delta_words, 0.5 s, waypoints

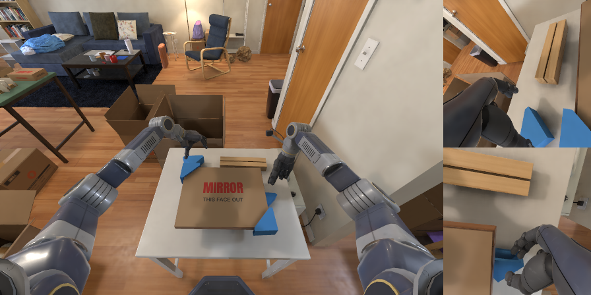R 216 614 392, -46 53 -71, 29 85 45, 30, tips 15 25 124, 23 69 126, 6 69 125, -10 40 66, -22 39 59. L -124 587 543, 0 100 0, -76 0 -65, 96, tips 15 9 124, 24 -103 125, 6 -103 125, -10 -40 66, -21 -39 59. Base. Head 0 46. Camera 707, 0 72 69, 100 0 0

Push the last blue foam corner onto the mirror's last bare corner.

R left 5 down 41 near 16 cw 1 tipright 1 close 1t500500500i500500500m500500500r500500500l500500500 L right 1 down 44 cw 1 close 3t500497500i500503500m500502500r500500499l500500500 B500500500
